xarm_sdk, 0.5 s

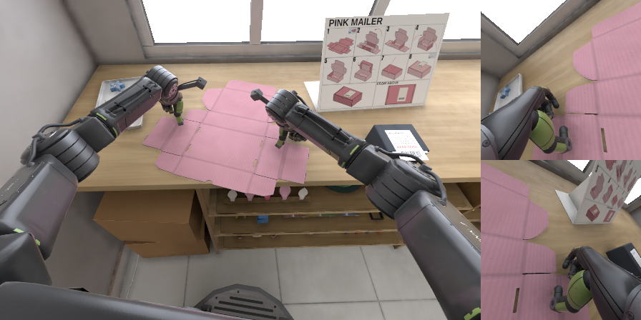R 607 -70 810, -8 6 -100, 78 -62 -10, 23, tips 16 21 106, 17 73 107, 6 44 73, -10 40 66, -21 40 59. L 663 304 813, -10 -3 -99, -92 -37 10, 24, tips 16 -20 106, 16 -74 107, 6 -44 74, -10 -40 66, -21 -39 59. Base. Head 8 53. Camera 98 12 1369, 59 8 -80, 14 -99 0
right.set_servo_cartesian([606.7, -69.5, 810.0, -174.3, 0.1, 51.3])
right.set_gripper_position(201)
right.move_thumb(16.0, 20.5, 106.1)
right.move_index(16.7, 72.9, 106.9)
right.move_middle(5.9, 43.6, 73.0)
right.move_ring(-9.8, 40.5, 65.7)
right.move_little(-21.3, 39.5, 58.8)
left.set_servo_cartesian([663.1, 304.4, 813.4, 174.1, 0.3, -68.2])
left.set_gripper_position(215)
left.move_thumb(16.2, -19.6, 106.3)
left.move_index(16.4, -74.2, 107.3)
left.move_middle(5.9, -43.6, 74.4)
left.move_ring(-10.1, -39.8, 65.8)
left.move_little(-21.4, -39.0, 59.3)
base.move(0.0, 0.0, 0.0)
head.move(8.1, 52.9)

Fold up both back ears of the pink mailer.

right.set_servo_cartesian([612.0, -66.1, 795.9, -174.6, -0.2, 50.8])
right.set_gripper_position(218)
right.move_thumb(16.8, 19.5, 106.2)
right.move_index(16.7, 74.9, 107.9)
right.move_middle(5.9, 43.6, 73.8)
right.move_ring(-9.8, 40.5, 66.3)
right.move_little(-21.3, 38.5, 59.5)
left.set_servo_cartesian([667.3, 301.2, 798.2, 174.2, 0.3, -68.3])
left.set_gripper_position(214)
left.move_thumb(16.5, -20.1, 105.7)
left.move_index(16.4, -74.1, 107.2)
left.move_middle(6.1, -43.9, 73.9)
left.move_ring(-10.2, -39.9, 65.8)
left.move_little(-21.1, -38.9, 59.0)
base.move(0.0, -0.2, 0.0)
head.move(8.2, 52.8)
